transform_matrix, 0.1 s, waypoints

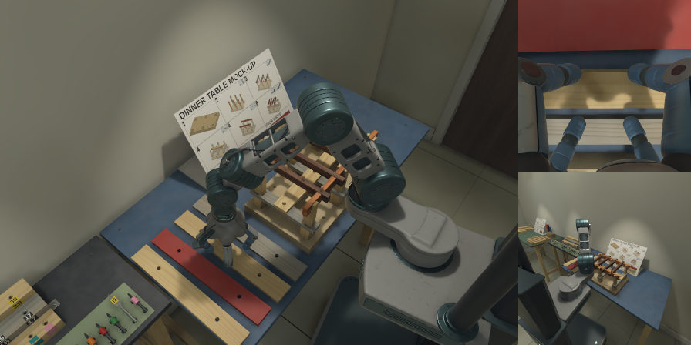R 519 201 865, 0 0 -100, 55 -83 0, 76, tips 0 -48 157, 48 0 157, 0 47 157, -48 0 157. Base. Camera 162 686 1881, 30 -57 -76, -88 -47 0
matrix: 0.834 0.551 0.004 0.519 0.551 -0.834 -0.002 0.201 0.002 0.003 -1.000 0.865; gripper: 0.076; thumb: 0.000 -0.048 0.157; index: 0.048 0.000 0.157; middle: 0.000 0.047 0.157; ring: -0.048 0.000 0.157
base: 0.000 0.000 0.000

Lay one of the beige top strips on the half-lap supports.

matrix: 0.838 0.545 0.005 0.520 0.545 -0.838 0.000 0.201 0.004 0.003 -1.000 0.848; middle: 0.000 0.048 0.157; ring: -0.047 0.000 0.157
